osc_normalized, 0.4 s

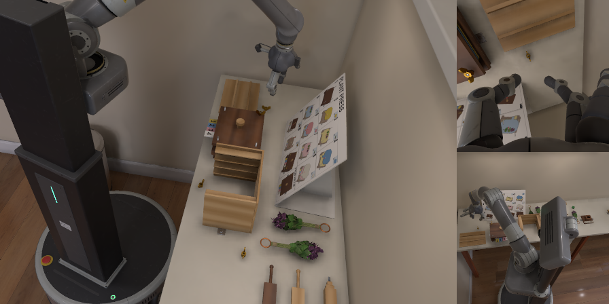R 557 -451 135, 14 2 -99, 99 -3 14, 46, tips 0 -36 176, 30 125 157, 0 34 178, -30 125 157. Base. Camera -655 -749 1006, 65 25 -71, 43 -90 9

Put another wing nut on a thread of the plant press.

[0.031, 0.037, -0.111, -0.041, 0.063, 0.445, 0.40, 0.000, 0.000, 0.000, 0.000, 0.000, 0.000, 0.000, 0.000, 0.000, 0.000, 0.000, 0.000, 0.000, 0.000, 0.000]
